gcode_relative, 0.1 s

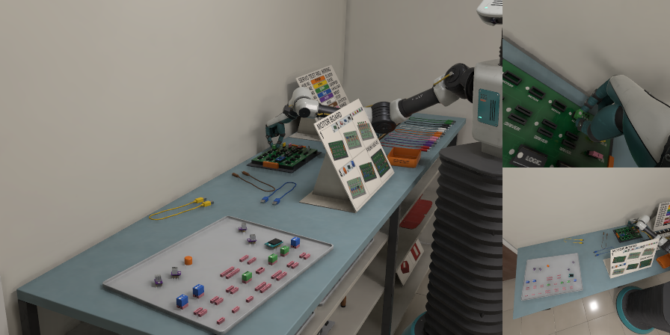R 492 -690 46, 1 -1 -100, 60 -80 2, 2, tips 16 35 124, 17 59 125, 7 45 62, -10 43 55, -22 42 50. Base. Camera 1550 1389 722, -40 -86 -31, -91 42 0

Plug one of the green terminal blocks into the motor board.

G91 G1 X-0.2 Y0.1 Z-1.0 A0.0 B0.0 C0.0 S0.0
